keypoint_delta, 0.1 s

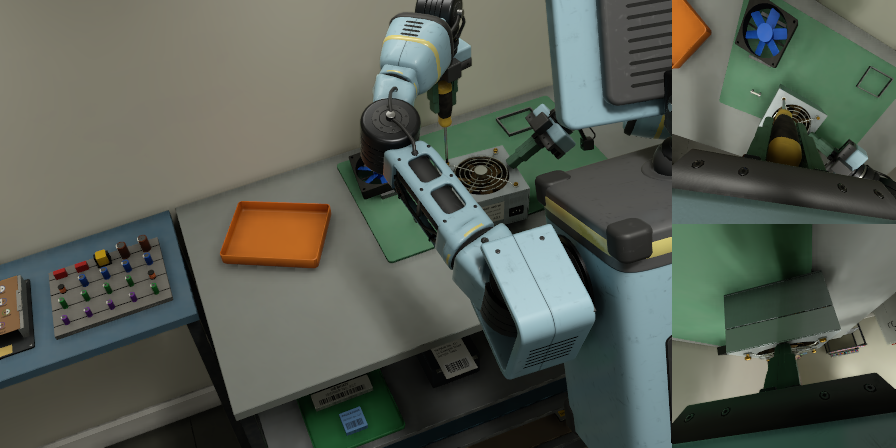R 234 1122 1231, -78 60 -19, 24 0 -97, 0. L 93 967 1257, 1 100 0, 86 -1 50, 31. Base. Camera 1235, -9 71 69, 99 13 0

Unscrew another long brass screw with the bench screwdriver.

R499506500502504505504504496 L498503498466500493534500510 B500500500
